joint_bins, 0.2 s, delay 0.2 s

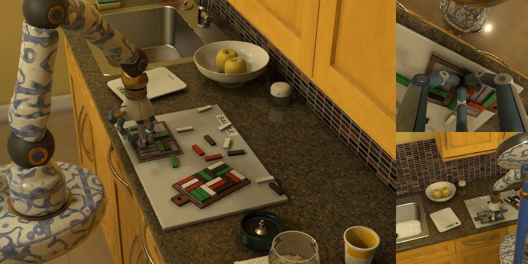R joints -10 8 15 130 -3 42 -60, 355 133 31, 0 -1 -100, 3 100 -1, 14, tips 0 -14 132, 14 7 133, -14 7 133. Torso joints 525. Base. Camera 12 -1372 1056, 27 79 -54, 94 -33 -1

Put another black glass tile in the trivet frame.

128 128 128 128 128 128 128 23 128 128 128 129 128 128 127 128 128 128 128 128 128
